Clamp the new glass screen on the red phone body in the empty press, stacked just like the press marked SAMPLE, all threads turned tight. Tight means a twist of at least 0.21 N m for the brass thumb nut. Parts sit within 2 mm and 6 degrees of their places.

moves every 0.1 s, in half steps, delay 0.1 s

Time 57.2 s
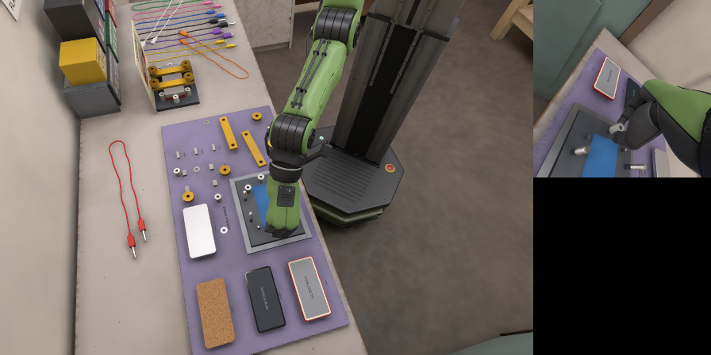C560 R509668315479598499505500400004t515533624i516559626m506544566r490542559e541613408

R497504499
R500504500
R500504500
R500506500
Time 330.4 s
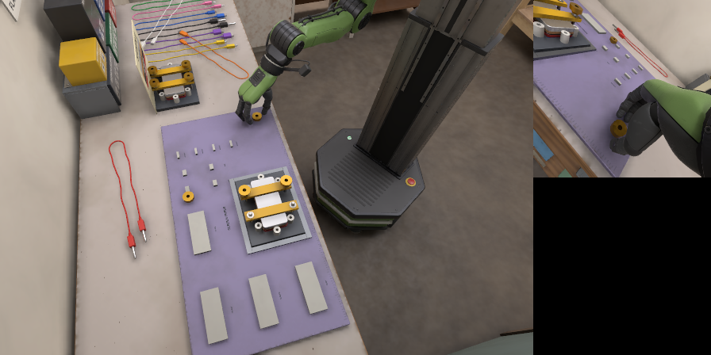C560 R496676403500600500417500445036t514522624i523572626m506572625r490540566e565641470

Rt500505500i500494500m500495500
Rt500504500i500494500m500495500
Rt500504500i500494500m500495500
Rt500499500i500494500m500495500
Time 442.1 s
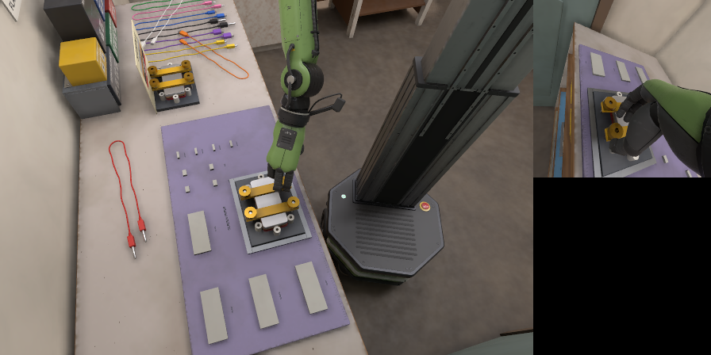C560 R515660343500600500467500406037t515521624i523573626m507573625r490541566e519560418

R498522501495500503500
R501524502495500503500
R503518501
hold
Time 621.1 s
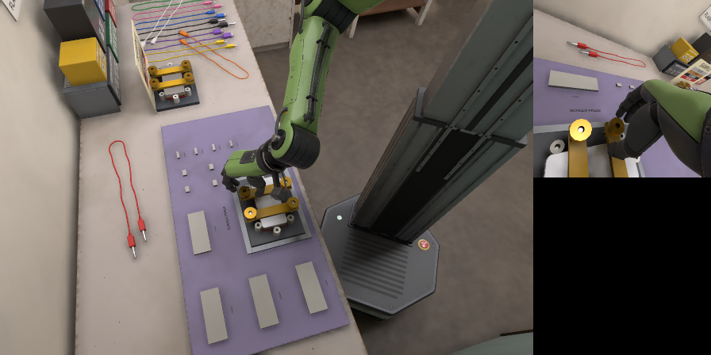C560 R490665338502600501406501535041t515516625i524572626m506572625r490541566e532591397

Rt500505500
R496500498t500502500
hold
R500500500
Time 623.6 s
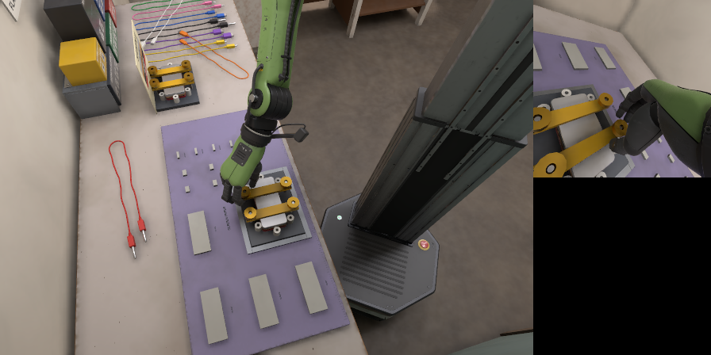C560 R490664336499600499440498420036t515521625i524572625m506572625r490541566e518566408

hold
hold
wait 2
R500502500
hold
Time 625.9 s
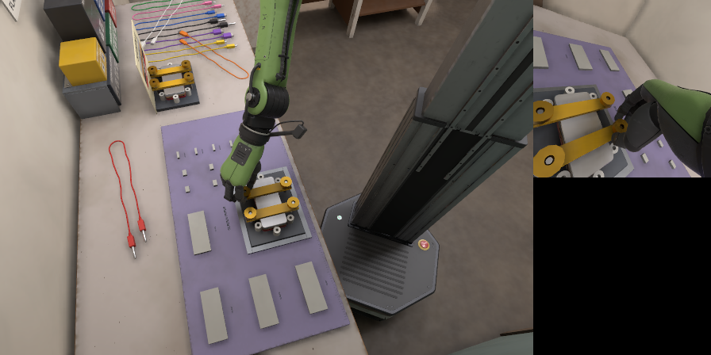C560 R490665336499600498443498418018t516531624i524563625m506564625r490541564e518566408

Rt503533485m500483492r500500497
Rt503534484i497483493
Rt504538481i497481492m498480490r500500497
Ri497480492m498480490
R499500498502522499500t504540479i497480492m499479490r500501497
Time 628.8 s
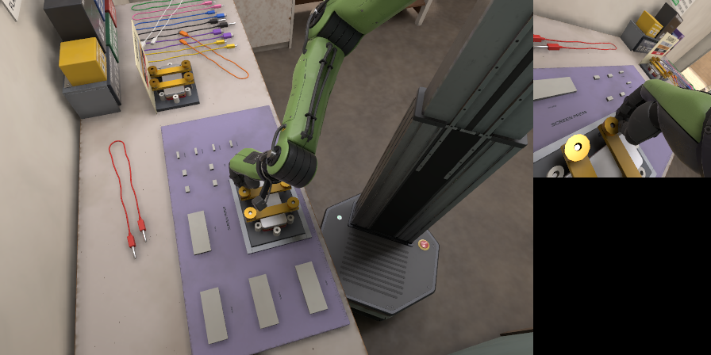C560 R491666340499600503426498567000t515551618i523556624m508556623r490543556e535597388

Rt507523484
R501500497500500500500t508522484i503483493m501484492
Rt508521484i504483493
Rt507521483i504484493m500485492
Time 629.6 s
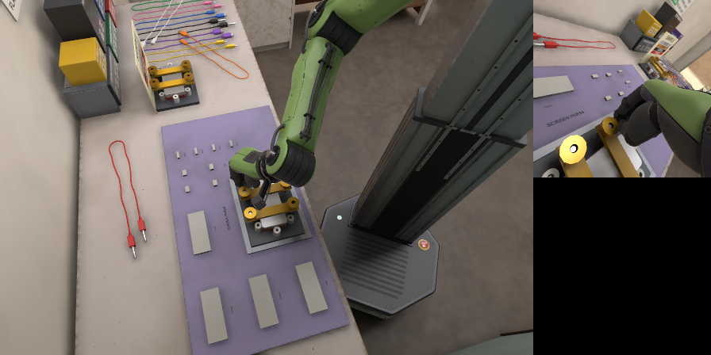C560 R491666342500600504427497568000t518551617i526550623m509554622r490543556e535597388

hold
Rt500519483i497491496m495488494
Rt498507492i499499500m495496498r500499502
Rt496482502i501515505m498511504r500499505
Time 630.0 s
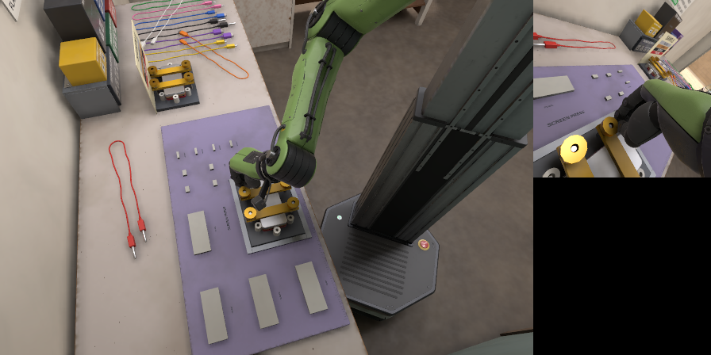C560 R491666341500600504427497568000t517551616i525550623m507553622r490543556e535597388

Rt497460511i502524506m500527508r500500507
Rt498463509i502523504m500522505r500500507
Rt501468508i500516501m501513501r500499505
Rt502467510i498506500m502505500r500498503
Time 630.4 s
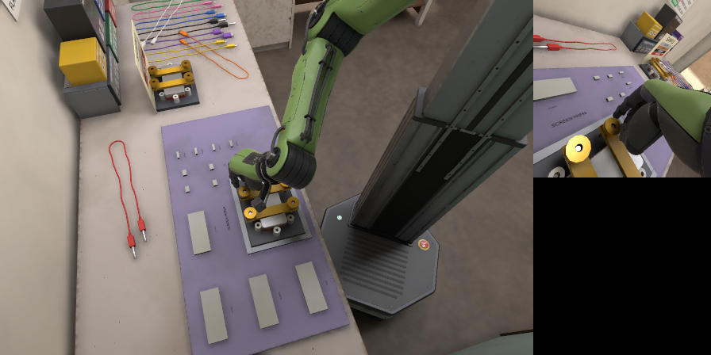C560 R491666340499600504426497568012t512544613i528573629m504569627r490542563e535597388

Rt505468509i498501499m502502500
Rt503492504
Rt501502501i499499498m501499499
Rt500509500i499498498
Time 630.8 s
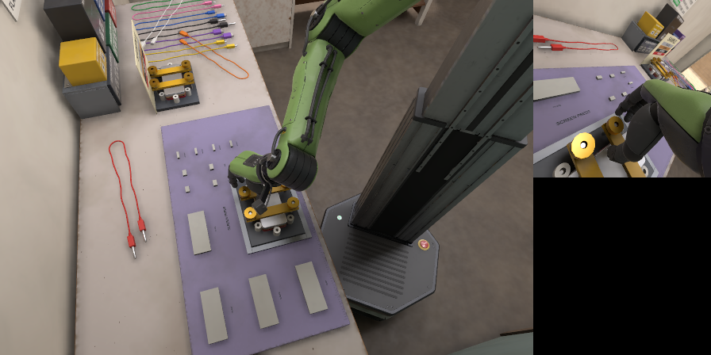C560 R491666339500600503426497567051t515509624i526577629m506574626r490540566e535598387

Rt499508500i499496498
hold
Rt499505500
Rt500505500
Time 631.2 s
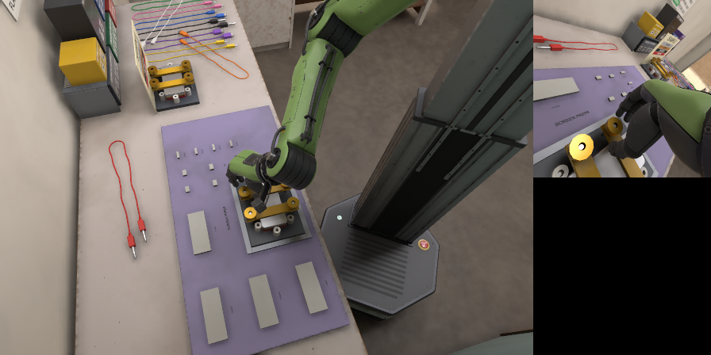C560 R491666339499600503426498567041t515517624i525574626m506573625r490540566e535597388

Rt500506500i499499499
hold
R497498495496484501500t500506500
R491494484494464499500t500506500
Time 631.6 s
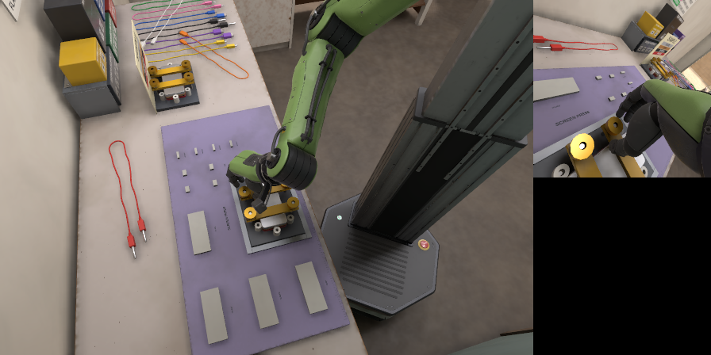C560 R491666339499600503426498567038t515520624i524572626m506573625r490540566e535598388

R491490484495450496500
R496492491498446497500t500501500
R501494497499444498500t500497500
R502496499499444498500
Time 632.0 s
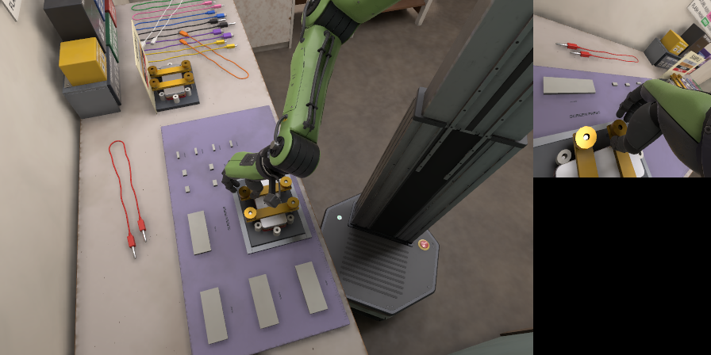C560 R490664336501600500409501542032t515525624i523572625m506573625r490540566e533593394

R502498499499446498500t500497500
R500500500499446498500
R500502500500446500500
R500504500500446500500
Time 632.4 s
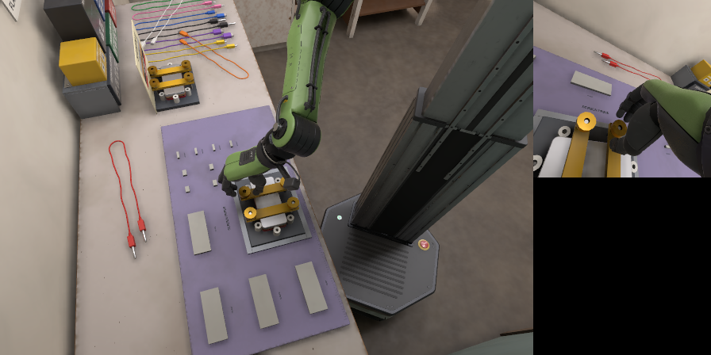C560 R490664336502600500400502503036t515522624i523572625m506573625r490540566e529585402

R502504499499446498500
R501504502500448500500
R501504502500460500500
hold
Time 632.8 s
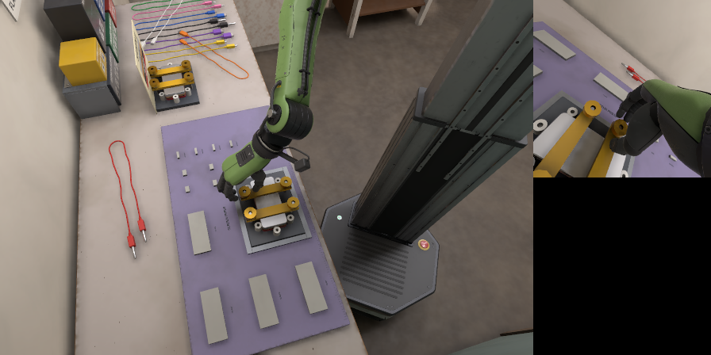C560 R490665336502600501406502465036t515521624i523572625m506573625r490540566e525576407

hold
hold
hold
Rt500505500i500496500m500495500
Ri500495500
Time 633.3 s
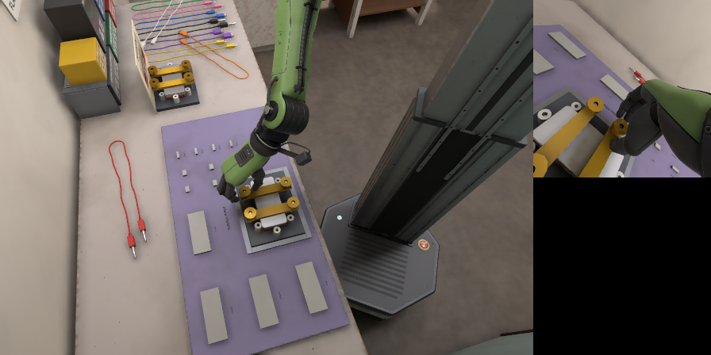C560 R490665336501600501410502457036t515521624i523572625m506573625r490540566e524575407

Rt500505500i500495500m500495500
R501498497t500505500i500495500m500495500
Rt500504500i500495500m500495500
Rt500504500i500495500m500495500
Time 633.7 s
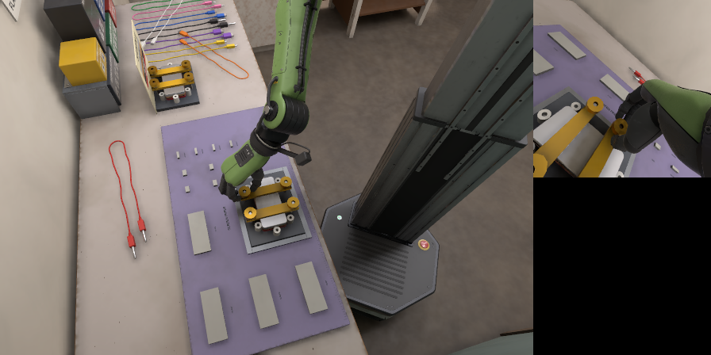C560 R490665336501600501409502458025t515527624i524567625m506567626r490540566e524575407

Rt500501499i500499499m500498499
Rt502517494i499492497m500492496r500500499
Rt504533486i498485494m499484492r500500497
Rt505542479i497479492m499479489
Rr500500497
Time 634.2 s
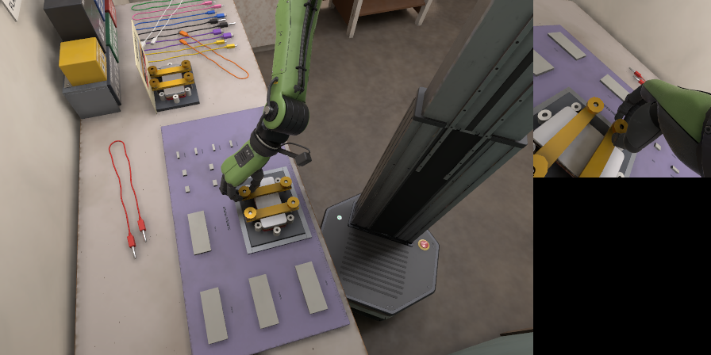C560 R490665336501600501409502458018t515530624i524563625m506564625r490540564e524575407

Rm498479490r500500497
Rm497479490
Rr500500497
hold
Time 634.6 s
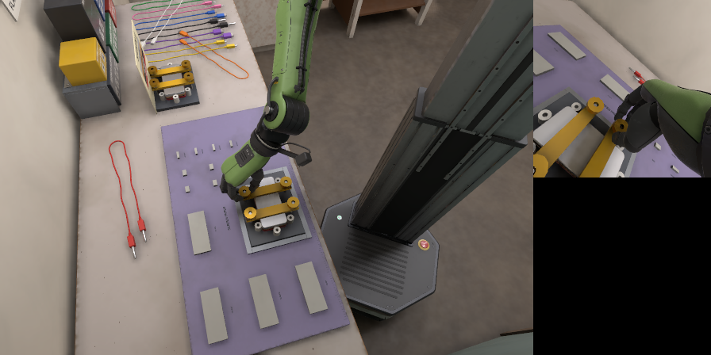C560 R490665336501600501409502458016t515531624i525563625m504562624r490540561e524575407

R500500500500504500500m500482491r500501497
R502500499500528500500
R500498500500554500500
R500498500500570500500i496480492r500501498
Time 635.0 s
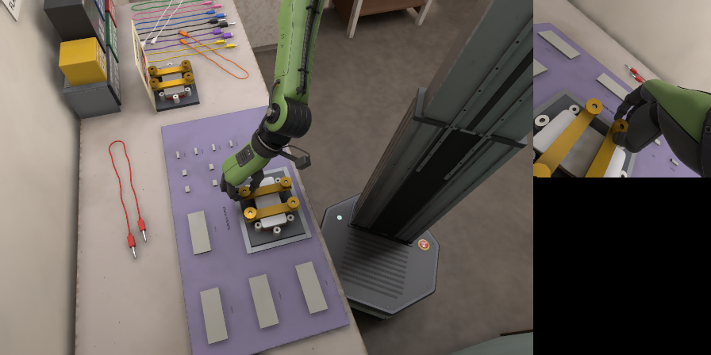C560 R490665336502600501405502470016t513531623i525562625m504562624r490541558e525577407

R498500501500572500500
R498500501500574500500t511540479r500501499
R498500501503574501500t515540480i495484493m501480490r499501499
R499500503504574502500
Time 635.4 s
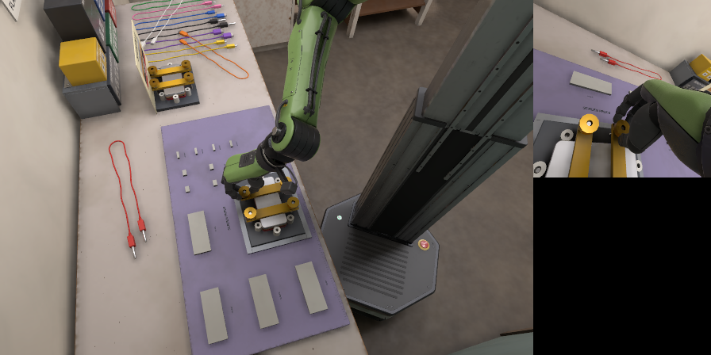C560 R490665335502600499402502520013t504533622i526558624m504564625r490542556e531588400

R501500504502574503500t522539480m501478489
R502498503503574505500
R501498497505570507500t524538480i496482492m502483492
R499498496503546505500t525538480i495480491m501485492
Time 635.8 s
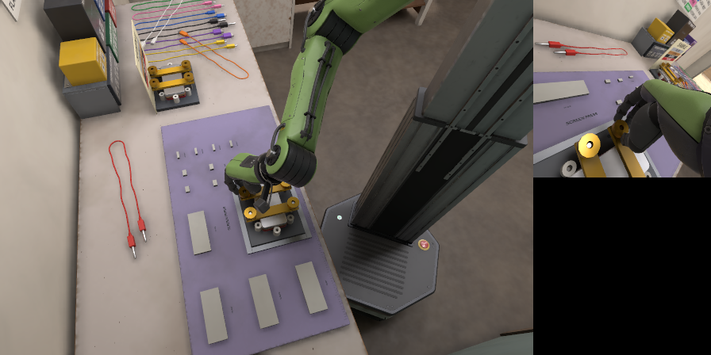C560 R490665337499600501424499565009t502535621i525561624m504558623r489543555e534597388

R497498488499518503500t516537482i496479492m500484493
hold
Rt515534482i498476491
R493498486t517533482i497476490m500487493
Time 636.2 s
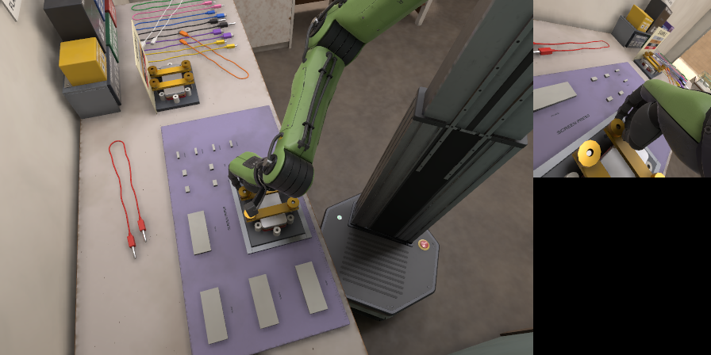C560 R491665338498600502435497576000t503542620i524561625m505552621r489543555e535599383

hold
R498502497500500500500t516534482i491478491m500486493
hold
Rt516534481i493476490
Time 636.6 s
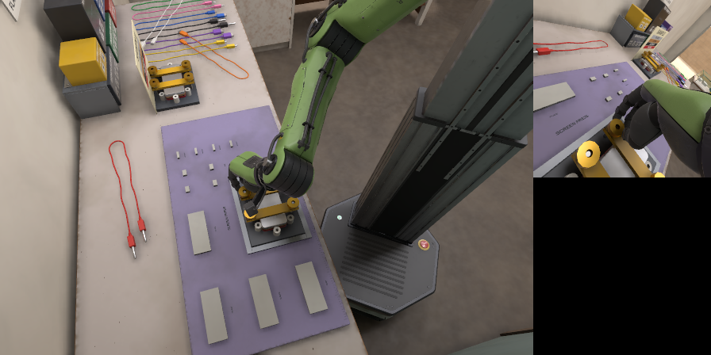C560 R491665338497600503436496576000t503542620i521561626m505552622r489543555e535599383

R497500492i503477490m501485492
hold
hold
Rt510525484i498480490m501480488
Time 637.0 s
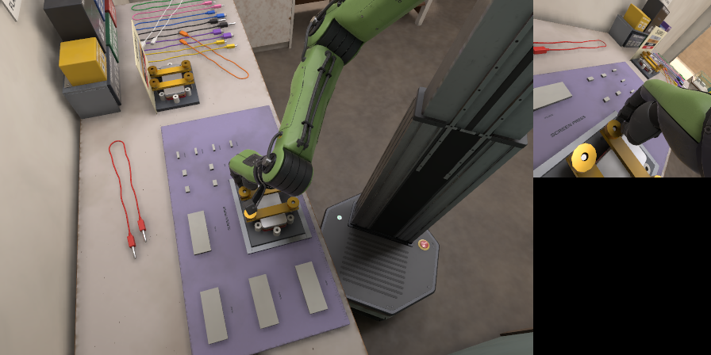C560 R491665340498600504436496577000t511552618i521554624m504556625r489543555e535599384

Rm501479488
Rt509522486i497482491m500480488r500500501
Rt506507495i499492496m500491494r501499503
Rt504482504i501509500m499507499r501499505
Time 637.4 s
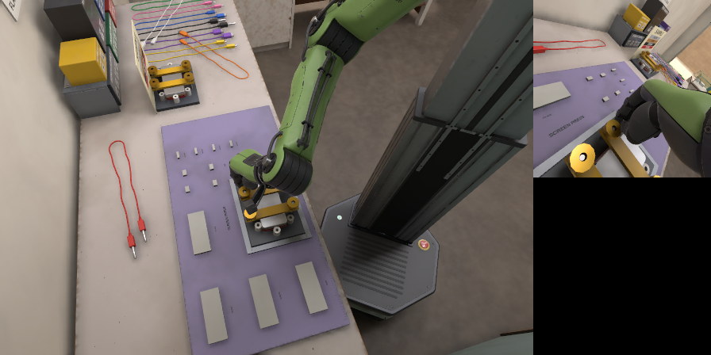C560 R491665340498600504436495577000t512552618i524553624m507556625r489543556e535599384

Rt503468506i499518501m500517501r501497507
Rt504464506i500519501m500516501r500498507
Rt506461507r500499506
Rt508457507i500504500m500503500
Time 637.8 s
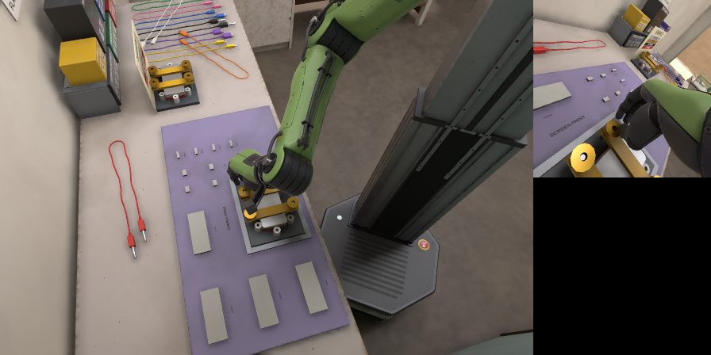C560 R491665340497600504436495577010t510547616i524571625m506572626r490540564e535599384

Rt509454507
Rt511451506i500499500m500499500
Rt510450506
Rt510448505
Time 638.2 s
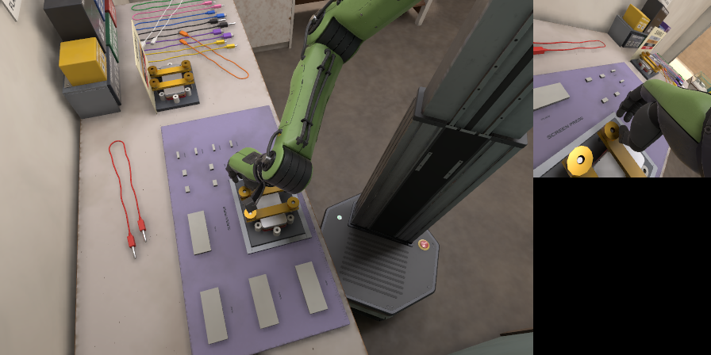C560 R491665341497600504436495577015t512543617i524573625m506573626r490540566e535599384

Rt512448505
Rt512447504
Rt511446504
Rt509445503
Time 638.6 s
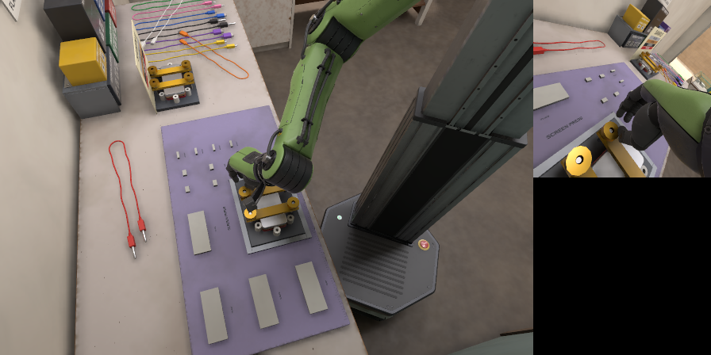C560 R491665341497600504436495576015t512542619i524573625m506573626r490540566e535599384

R499504474496490498500t507444503
R499502470495470496500t505444502
R497498468494450495500t505444502
R499496470494442495500t504444502
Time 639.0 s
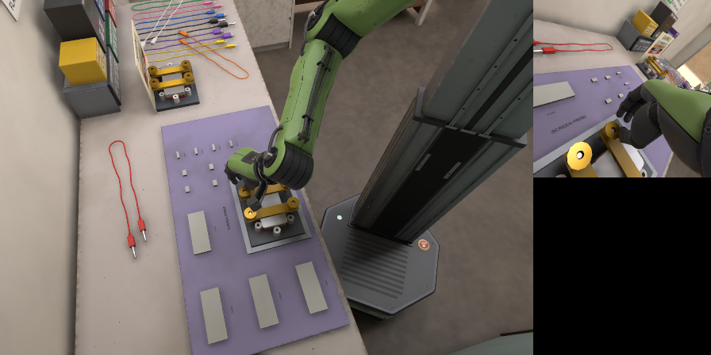C560 R490664340499600503426497568015t509543620i524573625m506573626r490540566e534598386

R504496473495440496500
R501494487499442498500t509481499
R499496503499444498500t503520501
R498500511499444498500t501528502
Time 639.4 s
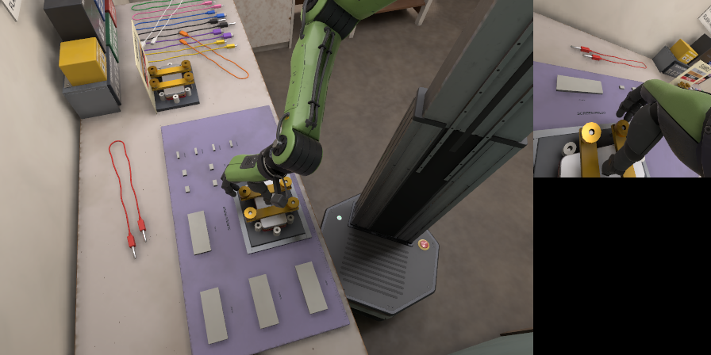C560 R491664334501600500405501531064t515494624i524573625m506573626r490540566e532592394

R498500511499444498500t500522500
R501500502500444500500
R502500496500444500500
R503500493500442500500
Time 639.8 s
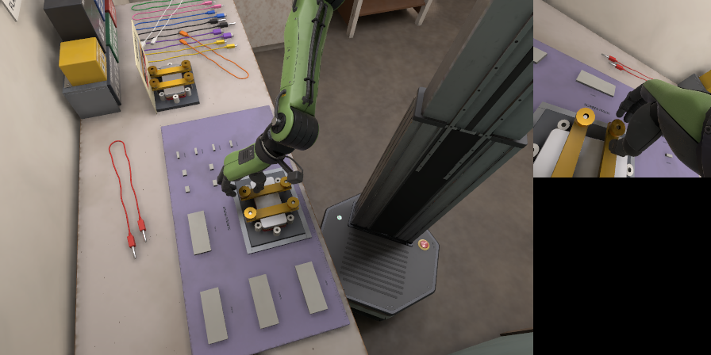C560 R490664337502600501400502492038t515520624i524573625m506573626r490540566e528583403

R501500497500442500500
R500502500497444499500
R499504503497444499500
R500506500498444501500
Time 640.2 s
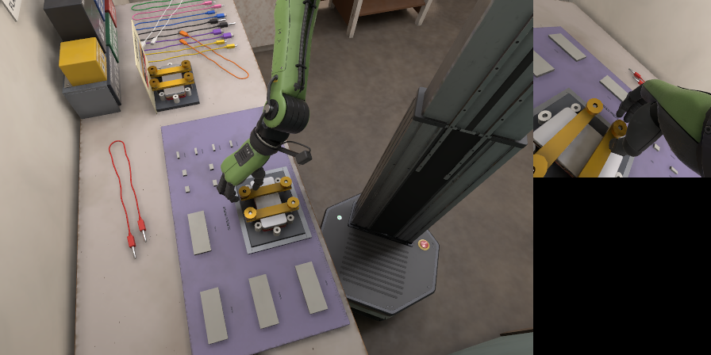C560 R490664336501600501412502453037t515521624i524573625m506573626r490540566e523574407

R503504498499450503500
R502502499498470501500
hold
R500500500
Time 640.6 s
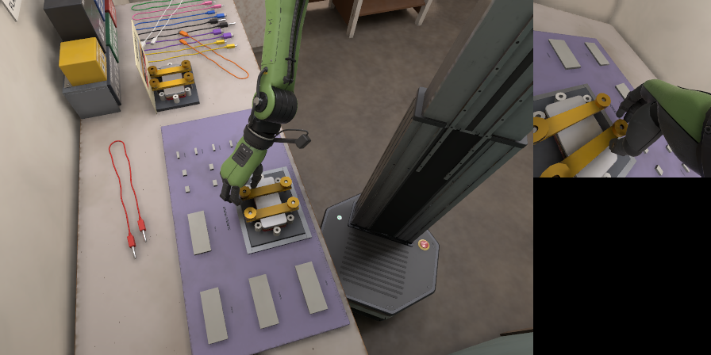C560 R490665336500600500429500429037t515521624i524573625m506573626r490540566e520568408

hold
hold
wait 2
Rt500503500i500497500m500495499
Rt500504500i500496500m500494499
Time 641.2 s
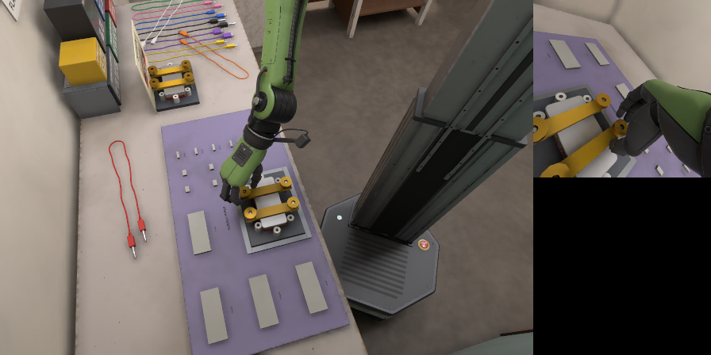C560 R490665336500600500429500430037t515521624i524573625m506573626r490540566e519568408

Ri500496500
R500502500t500504500i500496500m500495500
Rt499504500i500496500m500496500
Rt499504500i500496500m500496500
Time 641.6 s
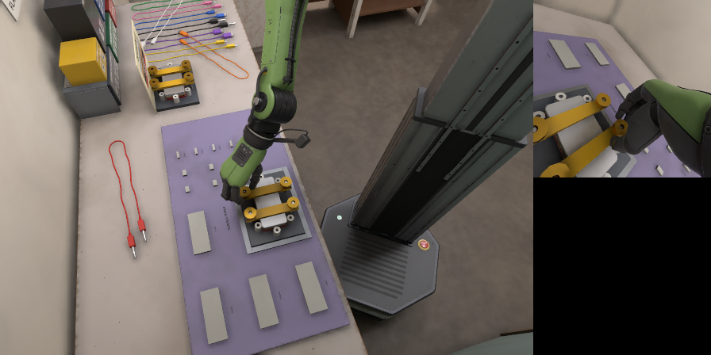C560 R490665336500600500429500430027t516525624i524567625m506566625r490540566e520568408

Rt500504500i500496500m500501500
Rt500504500i500496500m500501500
Rt501507499i499497500m500496499
Rt502523492i498489496m499488495r500500497
R500500500t504537483i497481493m499481492
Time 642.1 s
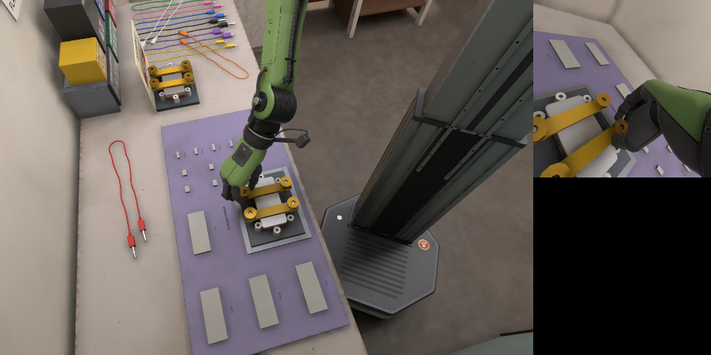C560 R490665336500600500429500430021t515529625i524565626m506565625r490540566e520568408

Rr500500497
Rt505536483i497480492m500482492r500500497
Rt505536483r500500497
Rt505537482i496479492m499481492r500500497
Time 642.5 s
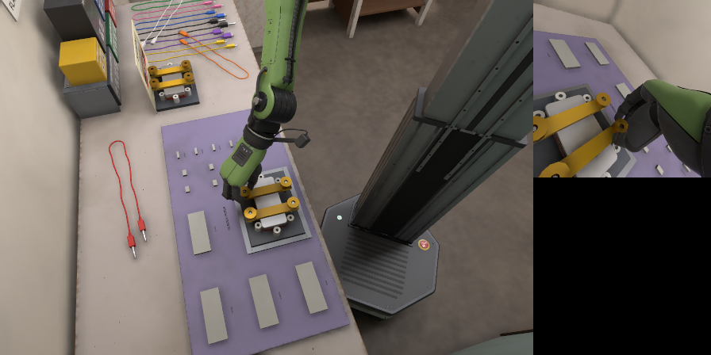C560 R490665336500600500429500430018t515531624i524564625m507563625r490540562e520568408

Rt506538481m498481491r500500497
Rm498480491
R502500499500504500500t507541479i497478491m499480490r500501497
R501500497502528499500
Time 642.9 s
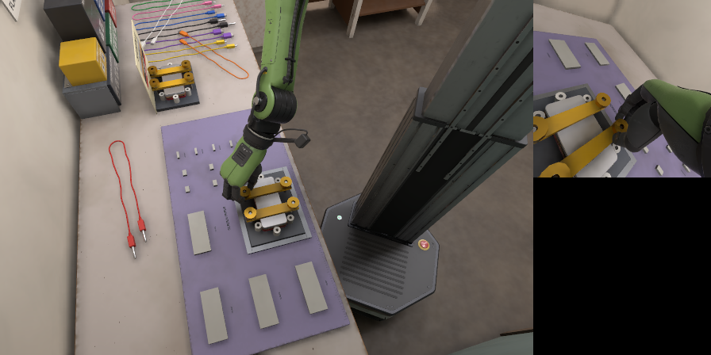C560 R490665336500600500429500430018t514531624i523564625m507563625r490540559e520568408

R501500497502552499500
R501498497501564497500r500501499
R502498499501568497500
R500500500502568499500t514541479m495478489r500502499
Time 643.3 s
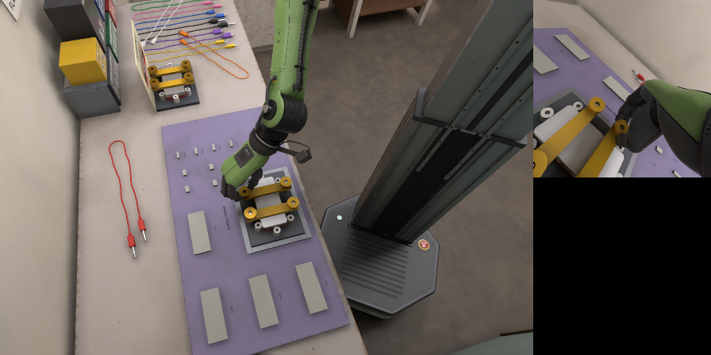C560 R490665336502600500409502459017t507531624i522562625m510564625r490542556e523574407

R500498500502568499500
R499498503502568499500t521541479i499482493m498477489
R498498501500568500500i498481492m506486494
R500498500501570502500t523540479m506486493
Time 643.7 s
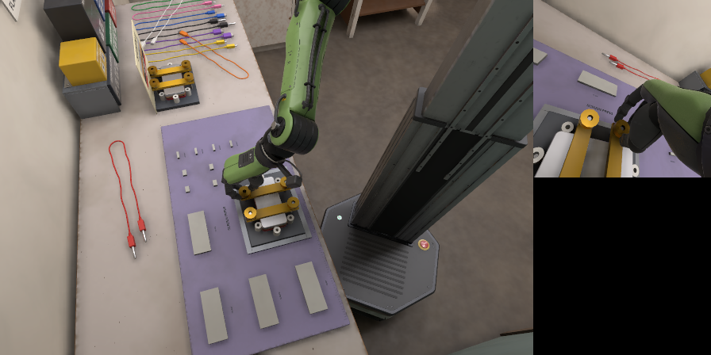C560 R490665336502600499400502505011t502533622i525559624m500559623r490543556e529585402

R501498497503566501500
R503498493501542502500t518539481i495479492m500479490
R501498484
Rt515529484i495476491m498485493
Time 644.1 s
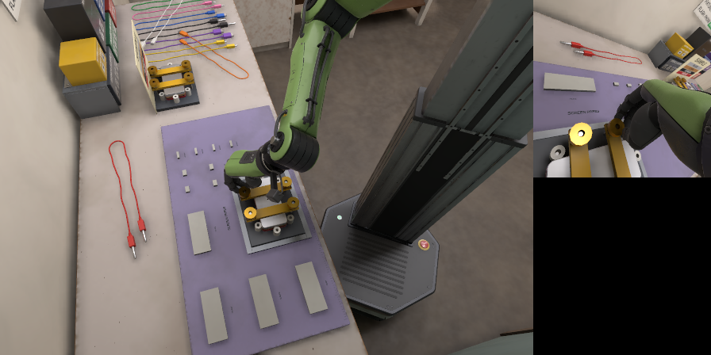C560 R490665338501600500409501542000t504545619i524561625m507554622r490543556e533593395

Rt515529484i495476490m498484492
Rt516530484i497476490
Ri501476490
R501500494500500500500t516530483m499482490 B500500500
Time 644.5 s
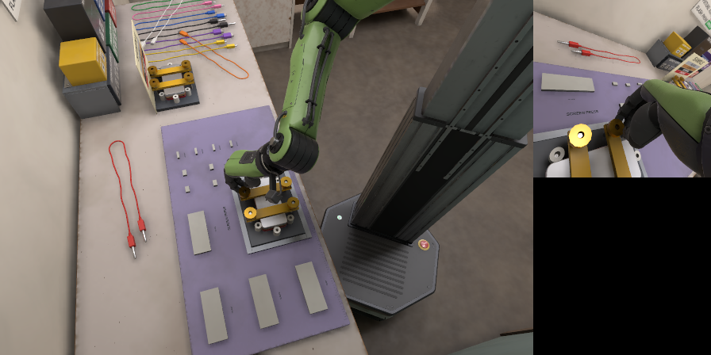C560 R490665338501600501410501543000t504547619i526559625m505555624r490543556e533593394

Ri493477490
Rt513524486i496478490m499478488
Rm498477487
Ri496479490m497476487
